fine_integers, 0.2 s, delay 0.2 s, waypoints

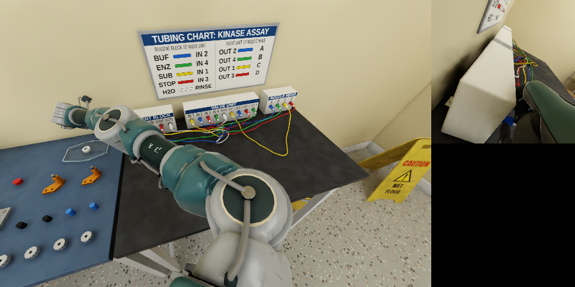R 577 -460 41, -15 -28 -95, -86 -44 27, 4, tips 12 35 106, 18 62 109, 7 45 63, -10 44 55, -22 42 50. Base. Head -72 46. Camera 79 -80 517, 21 -66 -72, -95 -31 0
57706,-46023,4083,24174,-14438,263,384,1169,3493,10577,1785,6204,10873,653,4550,6269,-1007,4366,5527,-2217,4240,5039,0,0,0,-12593,8031

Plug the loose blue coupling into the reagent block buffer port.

57674,-45424,5178,24175,-14441,278,1015,1636,2930,10609,1684,6607,10827,654,4362,7159,-999,4113,6160,-2121,3989,5611,-37,38,8,-12586,8031
